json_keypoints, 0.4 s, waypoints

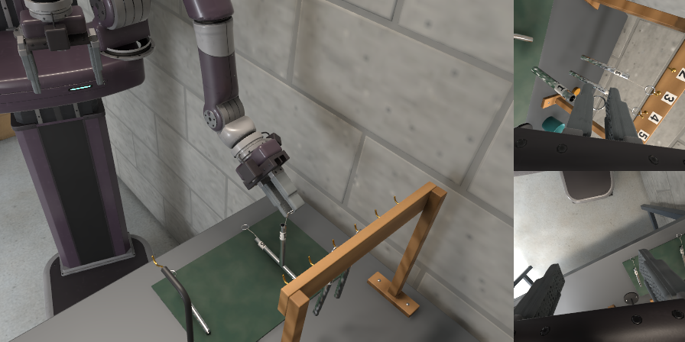R 281 53 378, 0 0 -100, 0 100 0, 94. L 551 389 202, 81 32 -49, 38 34 86, 19. Base. Camera 1062 65 810, -68 33 -66, 38 92 6
{"right": {"points": [281.6, 52.9, 498.3, 281.4, -4.2, 378.4, 281.4, 109.8, 378.3]}, "left": {"points": [453.5, 350.6, 260.8, 558.2, 396.1, 219.1, 543.2, 382.8, 185.3]}, "base": [0.0, 0.0, 0.000]}

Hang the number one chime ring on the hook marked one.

{"right": {"points": [282.5, 53.6, 498.1, 282.4, -3.6, 378.2, 282.4, 110.4, 378.0]}, "left": {"points": [478.6, 426.8, 290.9, 587.5, 476.4, 271.0, 569.7, 492.3, 244.9]}, "base": [0.0, -0.1, 0.000]}
